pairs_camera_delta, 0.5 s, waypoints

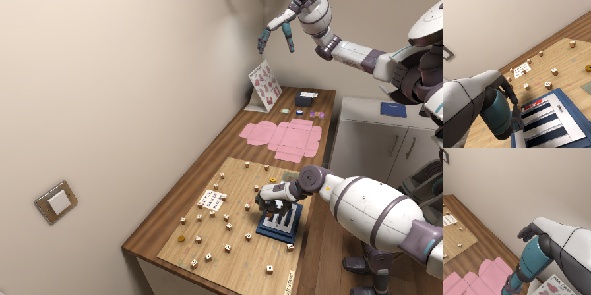R 260 -467 1136, 8 83 56, -98 -4 19, 119, tips 21 -14 152, 30 130 154, 6 130 155. L 179 240 885, -1 81 58, 94 21 -27, 3, tips 24 -40 133, 27 -73 136, 9 -55 79. Base. Camera 1644, -8 -83 -56

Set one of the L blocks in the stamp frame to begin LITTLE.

R: position x=+0 y=+0 z=+0 | L: position x=+3 y=+5 z=+4 rotation rx=-1.4 ry=-1.4 rz=+0.5 grip=-3 thumb thumb_x=+1 thumb_y=-8 thumb_z=-3 index index_x=+1 index_y=+7 index_z=-3 middle middle_x=+0 middle_y=+1 middle_z=+0 | base forward=+0 left=+0 turn_left=+0.0
